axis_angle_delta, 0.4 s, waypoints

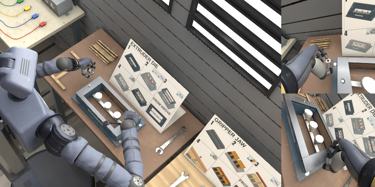R 427 -201 925, 0 -1 -100, 77 64 -1, 14, tips 17 26 107, 17 68 108, 6 44 74, -10 40 66, -21 39 59. L 481 147 935, 16 -37 -92, -91 -41 1, 5, tips 18 -32 106, 18 -60 108, 6 -45 63, -10 -42 56, -22 -42 51. Base. Camera -144 -776 2677, 37 33 -87, 74 -67 6

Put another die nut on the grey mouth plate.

right position: 0.0 0.0 0.0; rotation: -0.68 0.51 0.54 0.1; gripper: 1.4; thumb: 0.0 -0.1 0.1; index: 0.0 0.0 0.0; middle: 0.0 0.0 0.0; ring: 0.0 0.0 0.0; little: 0.0 0.0 0.0
left position: -4.9 -4.3 0.4; rotation: -0.15 -0.07 -0.99 14.8; gripper: 0.0; thumb: 0.0 -0.2 -0.1; index: 0.1 0.5 -0.2; middle: 0.0 0.1 0.1; ring: -0.1 0.0 0.1; little: 0.1 0.0 0.0
base: 0.0 0.0 0.0
